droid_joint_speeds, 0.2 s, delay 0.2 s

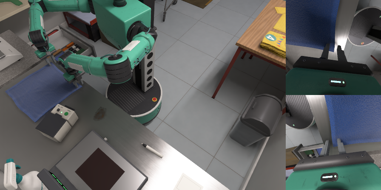R joints 89 44 -87 113 -90 92 -29, 526 -178 322, 0 0 -100, 99 13 0, 27. L joints 116 31 -118 117 -76 67 -5, 486 102 322, 1 -1 -100, -99 -12 -1, 26. Torso joints 554. Base. Camera 658 889 1229, -37 -42 -83, -75 67 -1

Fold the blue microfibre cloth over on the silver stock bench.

[0.00, 0.00, 0.00, 0.00, 0.00, 0.00, 0.00, 1.00, 0.00, 0.00, 0.00, 0.01, 0.00, 0.00, 0.01, 1.00, -0.002, 0.000, 0.000, 0.00]
